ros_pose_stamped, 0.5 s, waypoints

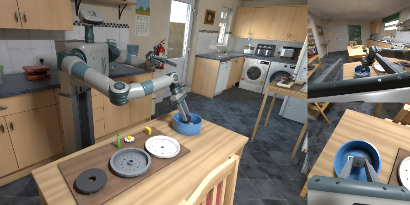R 800 -53 81, 47 -1 -88, -17 -98 -8, 43. L 587 174 349, 78 -62 -7, -61 -78 13, 128. Base. Camera 940 -1083 583, -31 87 -38, 93 36 6
right_pose: {position: {x: 0.7996, y: -0.0531, z: 0.0812}, orientation: {x: -0.966, y: 0.094, z: -0.239, w: 0.018}}
right_gripper: {position: 0.0433}
left_pose: {position: {x: 0.5867, y: 0.1744, z: 0.3486}, orientation: {x: 0.705, y: -0.197, z: 0.626, w: 0.268}}
left_gripper: {position: 0.1280}
base: {forward: 0.0000, left: 0.0000, turn_left: 0.000}

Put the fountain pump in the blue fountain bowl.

right_pose: {position: {x: 0.7995, y: -0.0524, z: 0.0508}, orientation: {x: -0.964, y: 0.096, z: -0.248, w: 0.025}}
right_gripper: {position: 0.0332}
left_pose: {position: {x: 0.5862, y: 0.1737, z: 0.3490}, orientation: {x: 0.705, y: -0.197, z: 0.627, w: 0.268}}
base: {forward: 0.0001, left: 0.0001, turn_left: 0.000}
